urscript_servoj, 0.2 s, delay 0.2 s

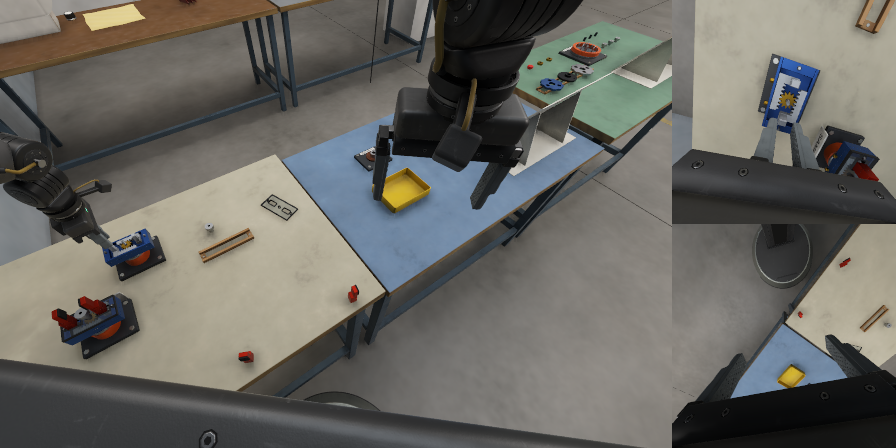R joints 151 8 -123 123 -38 40 -154, 379 -75 493, 0 0 -100, 0 100 0, 110. L joints 83 63 -117 61 -58 12 -133, 466 651 125, 1 0 -100, -71 -70 -1, 20. Torso joints 876. Camera 123 9 762, 59 7 -81, 12 -99 0
servoj([2.6305, 0.1366, -2.1495, 2.1415, -0.6617, 0.6903, -2.6940]) # right
rq_move(0) # right
servoj([1.4406, 1.1028, -2.0388, 1.0675, -1.0103, 0.2128, -2.3185]) # left
rq_move(209) # left
set_torso([0.876])

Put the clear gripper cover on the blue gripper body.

servoj([2.6316, 0.1361, -2.1480, 2.1425, -0.6615, 0.6903, -2.6919]) # right
servoj([1.3989, 1.0838, -1.8927, 1.0938, -1.0978, 0.1398, -1.7533]) # left
